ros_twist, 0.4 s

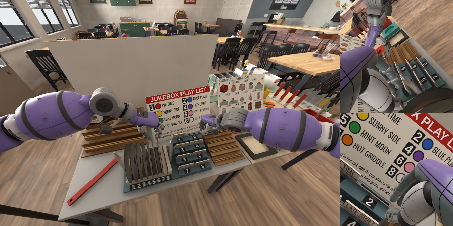R 540 -129 165, 6 3 -100, 89 45 7, 15, tips 15 32 124, 21 62 126, 4 63 126, -13 62 122. L 410 106 258, 3 -8 -100, -32 95 -8, 15, tips 15 -31 124, 21 -62 125, 4 -62 125, -13 -62 122. Base. Head 6 42. Camera 142 8 639, 74 8 -67, 11 -99 0

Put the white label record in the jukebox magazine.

right_twist: {linear: {x: 0.138, y: -0.142, z: -0.048}, angular: {x: -0.05, y: 0.11, z: -0.23}}
right_gripper: {position: 0.015}
right_thumb: {thumb_x: 0.000, thumb_y: 0.000, thumb_z: 0.000}
right_index: {index_x: 0.000, index_y: 0.000, index_z: 0.000}
right_middle: {middle_x: -0.001, middle_y: -0.003, middle_z: 0.000}
right_ring: {ring_x: 0.000, ring_y: 0.000, ring_z: 0.000}
left_twist: {linear: {x: 0.088, y: 0.243, z: 0.026}, angular: {x: -0.13, y: 0.11, z: 0.73}}
left_gripper: {position: 0.016}
left_thumb: {thumb_x: 0.000, thumb_y: 0.000, thumb_z: 0.000}
left_index: {index_x: 0.000, index_y: 0.000, index_z: 0.000}
left_middle: {middle_x: 0.000, middle_y: 0.000, middle_z: 0.000}
left_ring: {ring_x: 0.000, ring_y: 0.000, ring_z: 0.000}
cmd_vel: {linear: {x: 0.000, y: 0.000}, angular: {z: 0.000}}
head: {pan: 0.00, tilt: 0.00}
